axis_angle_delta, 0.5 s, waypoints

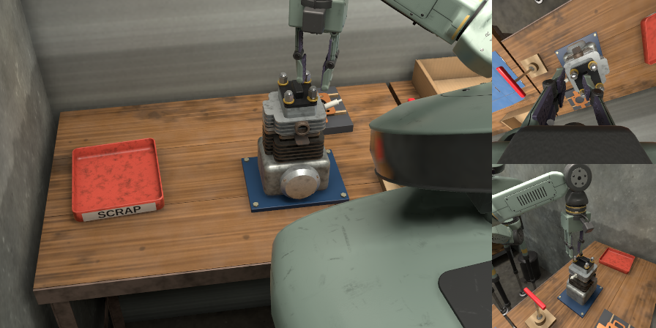R 685 -42 273, 0 0 -100, 52 85 0, 30. Base. Camera -133 288 846, 73 -19 -66, -26 -97 -2

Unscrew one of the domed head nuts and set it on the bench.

position: 0.0 0.0 -1.1; rotation: -0.07 -0.25 0.97 0.3; gripper: 2.1
base: 0.0 0.0 0.0
